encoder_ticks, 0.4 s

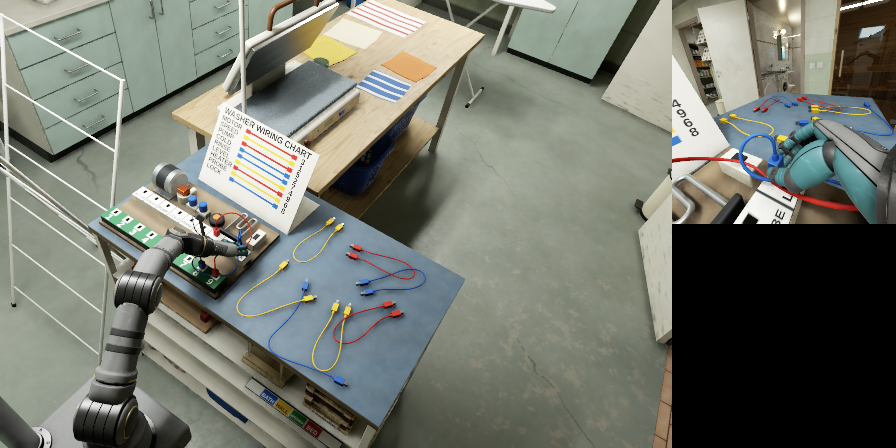R joints -24 52 8 74 100 -61 -4, 657 144 973, 76 4 -65, 10 -99 6, 11, tips 14 28 104, 19 51 105, 4 51 105. Torso joints 574. Base. Camera -72 -502 2156, 62 29 -73, 53 -84 12
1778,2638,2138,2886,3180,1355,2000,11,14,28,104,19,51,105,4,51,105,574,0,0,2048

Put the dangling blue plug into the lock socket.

1773,2668,2138,2865,3178,1356,2011,0,18,62,86,16,29,94,4,37,99,573,0,0,2048
